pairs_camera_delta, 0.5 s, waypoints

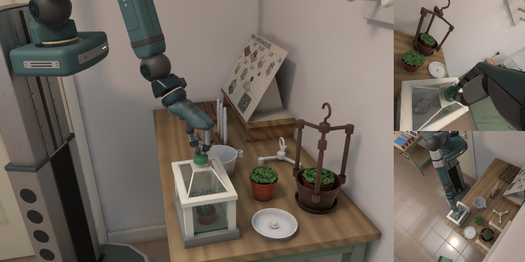R 9 50 886, 5 90 43, 79 22 -57, 0, tips 16 37 123, 17 54 124, 7 44 73. Base. Camera 652, -5 -90 -43

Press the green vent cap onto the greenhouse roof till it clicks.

position x=+1 y=+12 z=+6 grip=+1 thumb thumb_x=+0 thumb_y=+4 thumb_z=-1 index index_x=+0 index_y=-1 index_z=-1 middle middle_x=+0 middle_y=-1 middle_z=-1 | base forward=+0 left=+0 turn_left=+0.0
